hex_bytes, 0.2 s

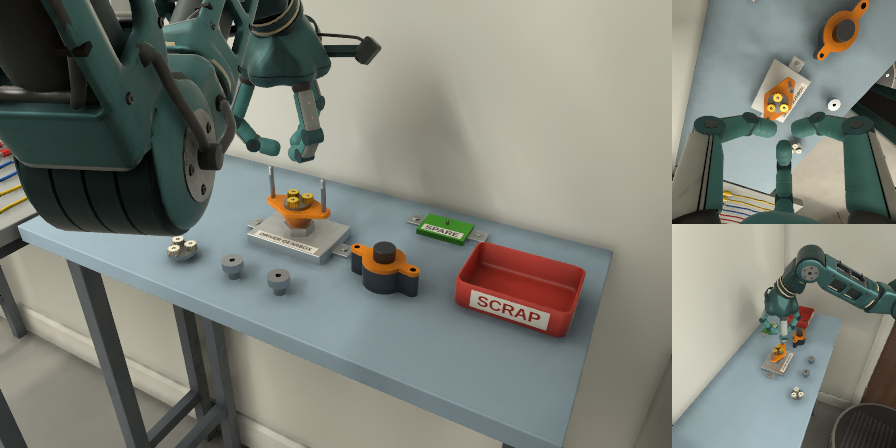R -58 269 599, 0 100 0, -49 0 -87, 19, tips 0 -18 136, 16 9 136, -15 9 137. Base. Camera 393, -1 52 85, 100 1 0

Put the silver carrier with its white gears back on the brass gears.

8008008008008008009CB8006D78B69278B48CE6D88B48CD800800800
